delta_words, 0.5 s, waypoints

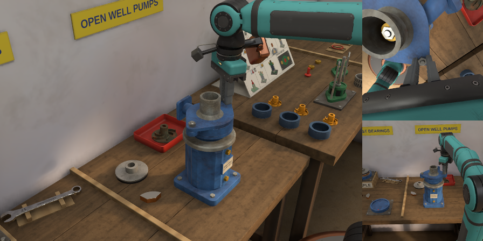R 119 487 903, 0 100 0, -37 0 93, 16. Camera 1480, 0 53 85, 100 1 0

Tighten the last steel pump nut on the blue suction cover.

R right 0 cw 1 open 15
